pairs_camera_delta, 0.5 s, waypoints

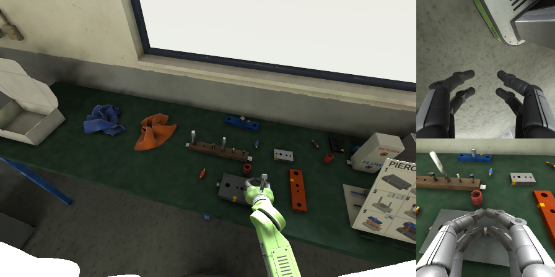R 191 186 786, 10 -18 98, 99 11 -8, 0, tips 18 -7 146, 18 6 146, -18 9 147, -18 -11 147. L -365 789 738, 1 85 53, 78 33 -54, 39, tips 18 28 147, 18 -28 146, -18 -28 146, -18 28 147. Base. Head 0 50. Camera 1647, 0 -64 -77

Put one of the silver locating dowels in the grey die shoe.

R: position x=-1 y=+4 z=+6 thumb thumb_x=+0 thumb_y=-1 thumb_z=+0 index index_x=+0 index_y=+1 index_z=+0 middle middle_x=+0 middle_y=-2 middle_z=-1 ring ring_x=+0 ring_y=+3 ring_z=-1 | L: grip=+1 thumb thumb_x=+0 thumb_y=+0 thumb_z=+0 index index_x=+0 index_y=+0 index_z=+0 middle middle_x=+0 middle_y=+0 middle_z=+0 ring ring_x=+0 ring_y=+0 ring_z=+0 | base forward=+0 left=+0 turn_left=+0.0
